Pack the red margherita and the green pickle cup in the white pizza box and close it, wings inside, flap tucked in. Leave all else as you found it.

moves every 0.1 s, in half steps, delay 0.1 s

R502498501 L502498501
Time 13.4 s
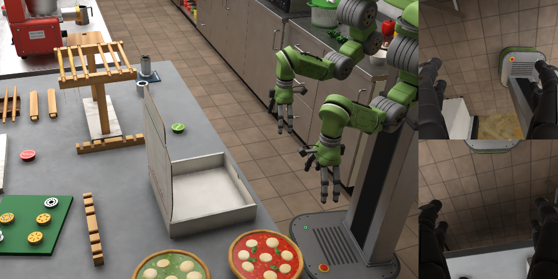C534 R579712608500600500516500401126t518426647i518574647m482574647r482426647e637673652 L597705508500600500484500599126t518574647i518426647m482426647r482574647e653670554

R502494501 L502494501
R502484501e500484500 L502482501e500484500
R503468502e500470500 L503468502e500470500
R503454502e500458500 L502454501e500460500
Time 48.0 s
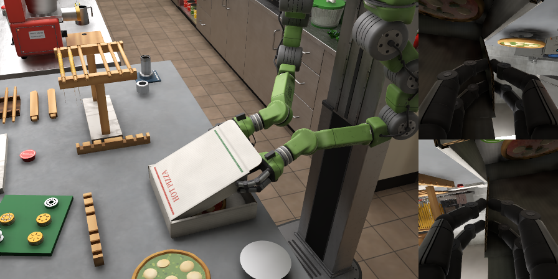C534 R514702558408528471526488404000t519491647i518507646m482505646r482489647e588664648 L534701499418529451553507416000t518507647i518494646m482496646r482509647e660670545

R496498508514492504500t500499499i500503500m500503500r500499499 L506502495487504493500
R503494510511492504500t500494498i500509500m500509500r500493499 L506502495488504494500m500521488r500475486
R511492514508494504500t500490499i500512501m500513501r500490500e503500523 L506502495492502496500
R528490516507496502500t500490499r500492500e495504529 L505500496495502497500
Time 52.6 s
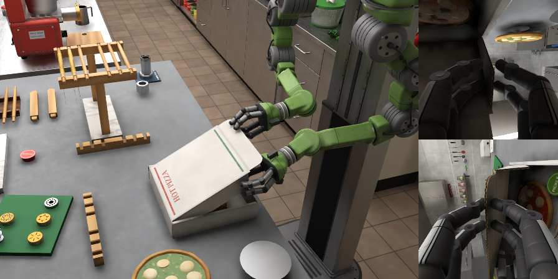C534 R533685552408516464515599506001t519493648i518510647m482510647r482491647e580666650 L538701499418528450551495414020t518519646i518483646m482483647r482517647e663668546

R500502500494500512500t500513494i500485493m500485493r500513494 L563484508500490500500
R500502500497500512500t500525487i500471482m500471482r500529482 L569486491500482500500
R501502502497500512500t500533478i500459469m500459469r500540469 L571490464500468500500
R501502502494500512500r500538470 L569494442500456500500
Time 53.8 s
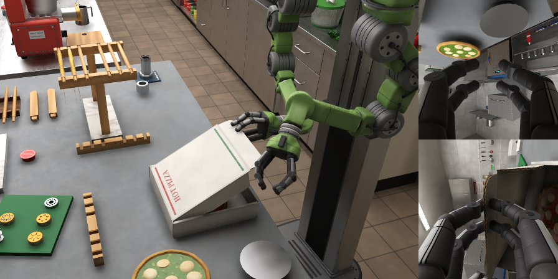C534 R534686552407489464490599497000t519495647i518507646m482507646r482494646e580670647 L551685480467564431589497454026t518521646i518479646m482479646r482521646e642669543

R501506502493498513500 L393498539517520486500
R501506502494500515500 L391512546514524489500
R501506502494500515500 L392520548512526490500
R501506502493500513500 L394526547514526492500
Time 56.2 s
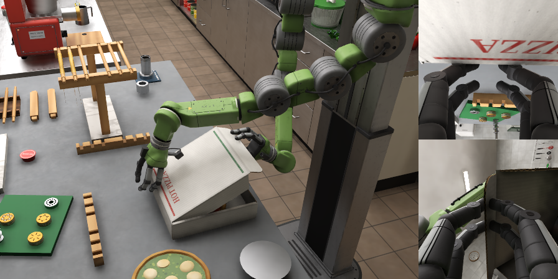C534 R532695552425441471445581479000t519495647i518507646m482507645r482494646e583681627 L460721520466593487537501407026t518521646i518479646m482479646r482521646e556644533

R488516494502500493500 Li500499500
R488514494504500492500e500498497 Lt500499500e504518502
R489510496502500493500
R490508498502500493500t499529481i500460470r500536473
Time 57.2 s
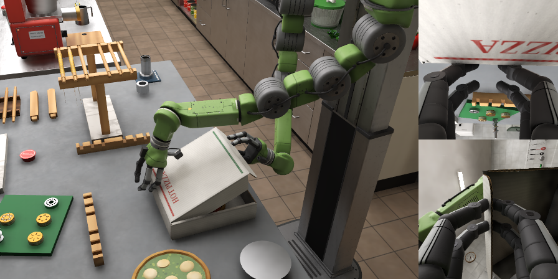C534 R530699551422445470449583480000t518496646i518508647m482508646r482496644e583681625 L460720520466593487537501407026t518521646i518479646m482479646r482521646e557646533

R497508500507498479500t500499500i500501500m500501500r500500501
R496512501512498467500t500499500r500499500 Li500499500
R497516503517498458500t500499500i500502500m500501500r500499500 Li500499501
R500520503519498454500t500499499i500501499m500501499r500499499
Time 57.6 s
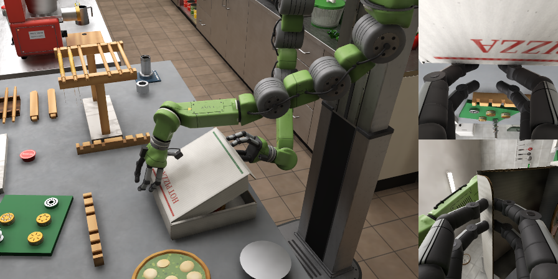C534 R529701550416457467460590484001t519493646i518510647m482510647r482493645e583679631 L460720520466593487537501407026t519521646i518479646m482479646r482521646e557646533

R501522502520498451500t500496499i500504499m500504499r500498499
R500524500521498450500t500489499i500509498m500510498r500490500
R500524500521500450500t500484500i500513498m500513498r500485501 Lt499500501
R506514501519500454500t500485500r500486501 Li500500499
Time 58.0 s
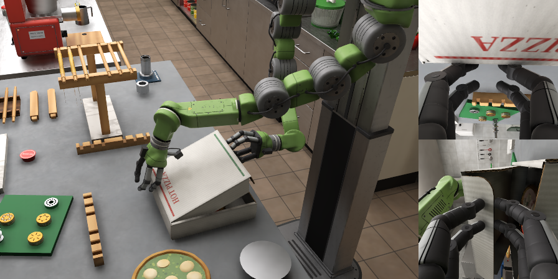C534 R529706551408494462494600498014t519486646i518516647m482516647r482485645e582674642 L460720520466593487537501407027t519521647i518479647m482479646r482521646e557646533

R514504504518500455500i500505500m500504500r500490501
R521490507517500458500t500498501i500500501m500500501r500495502e498480527 Le503500500
R526478510517500458500t500504499i500494499m500495499r500505499 Lt500500499
R527468512517500458500t500516495i500480493m500480493r500522494
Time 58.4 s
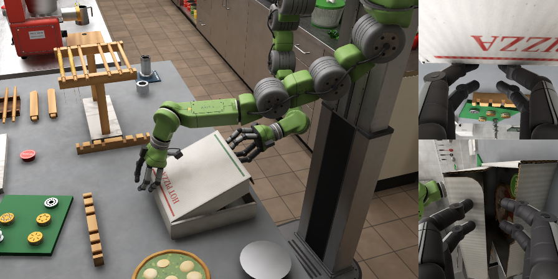C534 R532708552411529464526596511037t519472646i518525646m482525646r482471646e581669648 L460720520466593487537501407026t518521647i518479646m482479646r482521646e557646533

R524462511517500458500t500526490i500466484m500466484r500538485
R520458509517500461500t500525490i500467483m500467483r500537483 Lt501500500
R515454506515500465500t500490505i500516507m500516507r500487506
R500450500512500467500i500521509m500519508r500483507 Li500500501
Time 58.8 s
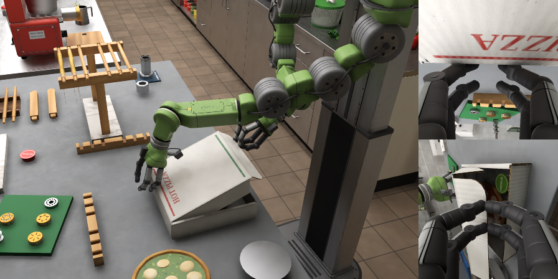C534 R537701555425558469554581522000t519491640i518502638m482504638r482494639e582662651 L460721520467593488537501407026t518521646i518479646m482479646r482521646e557646533

R486448496512500470500
R483456495511500478500
R488466494506500485500
R495480497504500492500 Lt500501500
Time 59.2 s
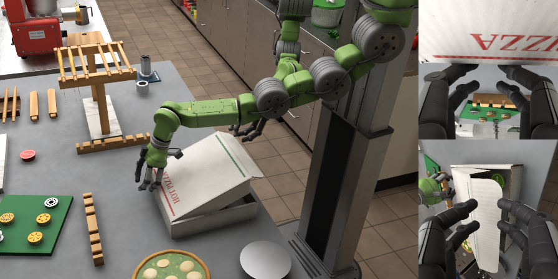C534 R535692555439575475570566529028t519478647i518521646m482522646r482478646e586659645 L460721520467593488536501407026t519521647i518478647m482479646r482521646e557646533

hold
Li500501499
hold
Li500501499
Lt499501500
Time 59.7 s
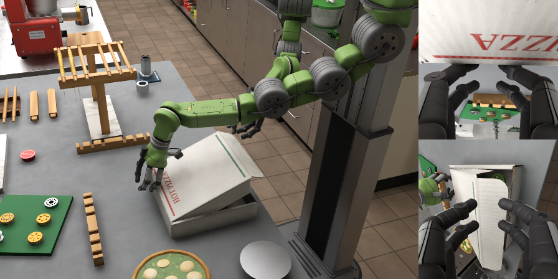C534 R534689554442578476572563530029t519477647i518522646m482523646r482477646e586658643 L460721520467593488537501407026t518521646i518479646m482479646r482521646e557646533

hold
R504500499
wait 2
R493504495t500498500i500503500m500502500r500498500 Lt501500500
R483508491499502498500t500494500i500506500m500506500r500494500e501512482
R476512489e501522476 Le500504500
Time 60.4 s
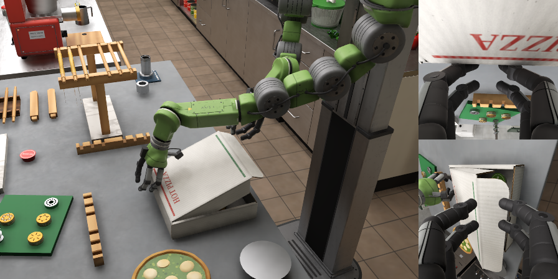C534 R533690554442578476572562530031t519476647i518524646m482524646r482476646e586658642 L460721520467593488537501407027t518522646i518479646m482479646r482521646e557646533

R478516489502500499500 Li500501500
R483518491 Lt500499501i500501501
R485524494
R488524494
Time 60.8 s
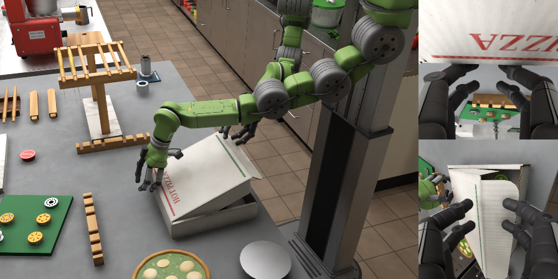C534 R528694551443579477573561529041t519471647i518529646m482529646r482471646e586662638 L460721520467593488537501407026t519521647i518479647m482479646r482521646e557647533

R489524496500500503500 Li500501500
R488522494498500504500
R485522494497500505500
R488520494496500508500 Lt500500499i500502499
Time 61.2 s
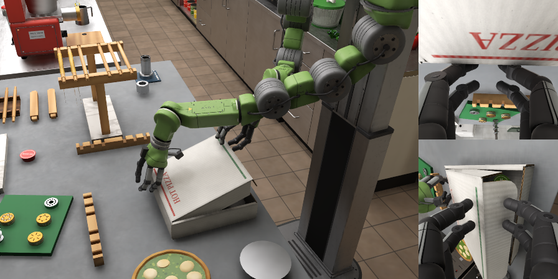C534 R526699550442578477572563529042t519471647i518530646m482530646r482471646e586663637 L461721520467593487537501407027t518521647i518478647m482479646r482521646e557647533

R491520495496500508500i500498501m500498501
R493520495498500507500
R495520497498500507500i500497500m500496500
R499524498i500496500
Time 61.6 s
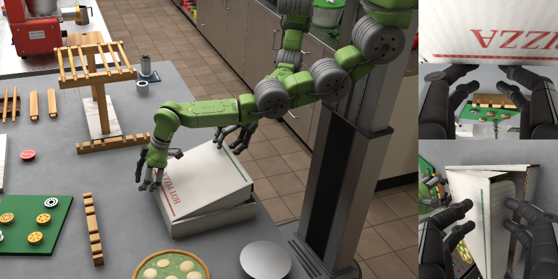C534 R524703550439575476570566528044t519471647i518531647m482531647r482471646e586665637 L460721520467593487537501407026t518521646i518479647m482479646r482521646e557647533

R502526499498500504500i500495500m500495499
R502524499
R502522499m500495500
R502520499497500503500i500496500 Lt500499500
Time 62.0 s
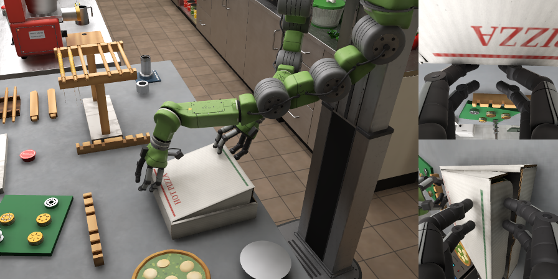C534 R524709550438574475569567528042t519471647i518529647m482529647r482471646e586666639 L460721520467593487537501407026t518521646i518479647m482479646r482521646e557647533

R502514499m500496500
R499508498i500496499
Li500500499
R497500497500500503500
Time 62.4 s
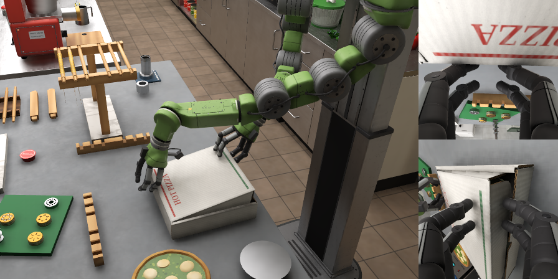C534 R525711550437574475568568527040t519471647i518528647m482528647r482471646e587667639 L460721520467593487537501407026t518521647i518479647m482479646r482521646e557647533

hold
Ri500498500
R499498498500500500500 Lt500503500i500497500m500497500r500503500
R502496499502500496500m500498500 L503494500t500510500i500490500m500491500r500509500
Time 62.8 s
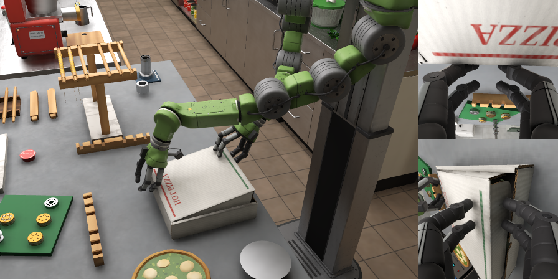C534 R525711550437574475568568527040t519471647i518528646m482528647r482471646e587667639 L460721520467593487537501407026t518521647i518479646m482479646r482521646e557647533

R504496499504500489500 L503486500t500518500i500483500m500486500r500514500
R507494502508500481500 L503470498t500524499i500475500m500483500r500517500
R511492504508500475500i500498500 L505454493t500523498i500475499m500485500r500515500
R514496504510500474500i500501500m500500499 L513436484t500510499i500486500
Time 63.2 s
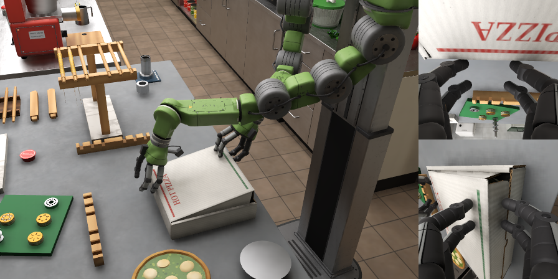C534 R526711551446581478575558530039t519471647i518527646m482527647r482471646e586666637 L461717519467593487536500407066t518542646i518460646m482464647r482536647e558647533

R515504503510500477500m500502500 L523426474t500499500i500499500
R512514503507500484500i500502500r500501500 L534422465t500494501i500505501
R510524502504500492500 L544424459t500495501i500506501
R507530502502500496500t500502499r500503500 L558432454
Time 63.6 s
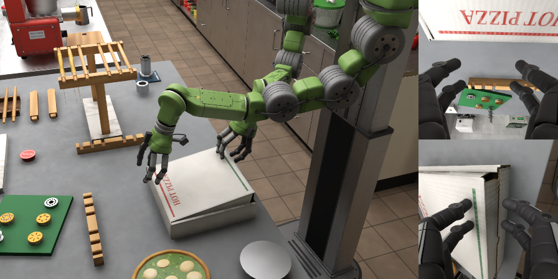C534 R528713551458589483583545533042t519470647i518528646m482528647r482469647e585664632 L466701514466593488536501407074t518545646i518454646m482457647r482543647e563648531

R504530502r500504500 L568440448
R503526500t500503500 L577450443
R503522500r500504500 L582458442
R503510500t500500501r500505499 L576466447
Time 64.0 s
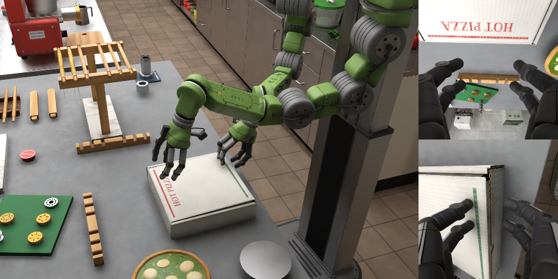C534 R529719552459590484583544533040t519472646i518528646m482528647r482469647e585665632 L481689502466593488536501407070t518543646i518457647m482457647r482543647e574651527

R504496502 L563472457
R508474507498500501500 L545482469
R513452513498500504500t500500499r500502500 L529488482
R522438531498500510500r500499500 L514492492
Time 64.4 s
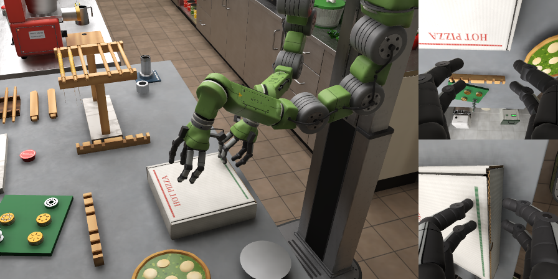C534 R530716552458589483583545533041t519472647i518528646m482528647r482474646e586665633 L493684494466593488536501407070t518543646i518457647m482457647r482543647e583653524

R532432549494500515500r500498501
R539428561492500519500 L503498503
R541426564492500519500
R534438555494500515500r500499500
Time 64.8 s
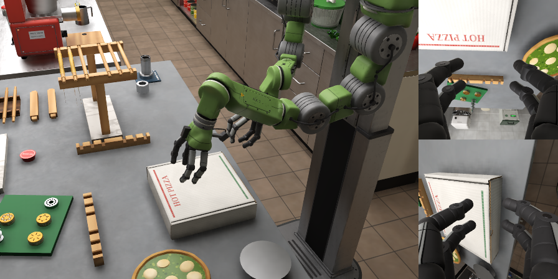C534 R537701563449583479577556531041t519472646i518528646m482528647r482472647e589660647 L494684493467593488536501407070t518543646i518457647m482457647r482543647e583653524

R523458538496500511500
R509480518498502507500
R502494503
hold
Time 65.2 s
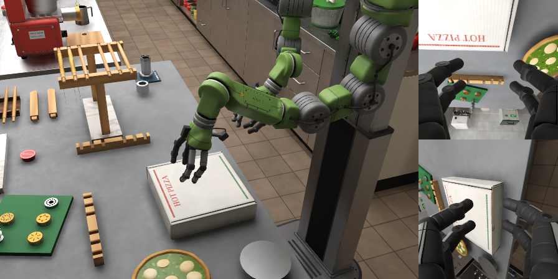C534 R540693570443579476573562529041t519472646i518528646m482528647r482471647e588659659 L494683493467593487536501407070t518543646i518457647m482457647r482543647e583653524

hold
hold
hold
R502500503 L502498499
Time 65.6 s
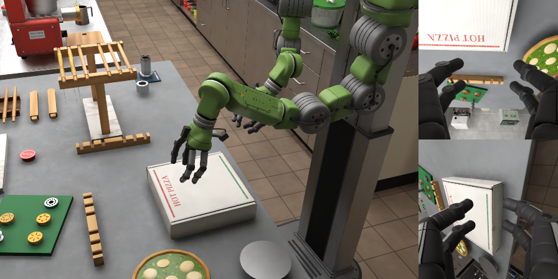C534 R540693570443579477573562529041t519472646i518528646m482528647r482471647e588659659 L494684493467593488536501407070t518543646i518457647m482457647r482543647e583653524

R503500503 L503498497
hold
hold
hold
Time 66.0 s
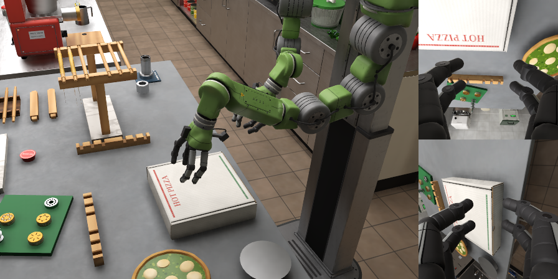C534 R540693570443579477573562529041t519472646i518528646m482528647r482471647e588659659 L494683493467593488536501407070t518543646i518457647m482457647r482543647e583653524

hold
hold
hold
hold
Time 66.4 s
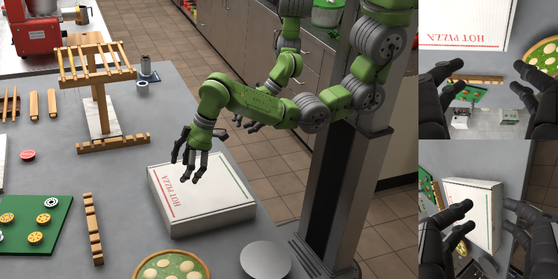C534 R540693570443579477573562529041t519472646i518528646m482528647r482471647e588659659 L494683493467593488536501407070t518543646i518457647m482457647r482543647e583653524

hold
hold
hold
hold
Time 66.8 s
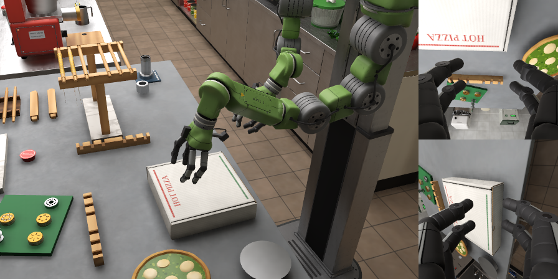C534 R540693570443579477573562529041t519472646i518528646m482528647r482471647e588659659 L494683493467593488536501407070t518543646i518457647m482457647r482543647e583653524

done
